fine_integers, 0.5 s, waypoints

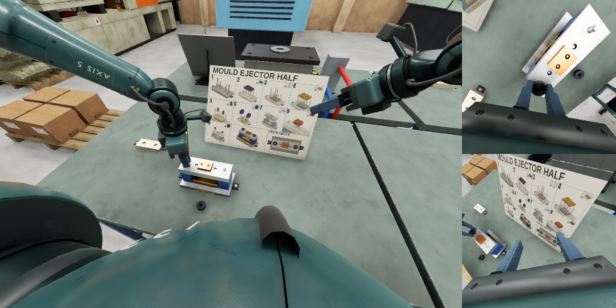R 505 -141 1126, 49 51 -71, 71 -70 -1, 68. L 374 223 965, 0 -1 -100, -90 -44 0, 26. Base. Head 13 48. Camera 105 17 1338, 65 15 -75, 22 -98 0
50505,-14119,112605,-24504,-10205,-10006,6793,37416,22260,96490,26617,-16598,62,2632,0,0,0,2212,8463

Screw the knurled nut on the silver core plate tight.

50544,-14062,112611,-24508,-10206,-10001,6793,37520,22291,96379,15116,-27560,98,1651,4,6,-1,2204,8462
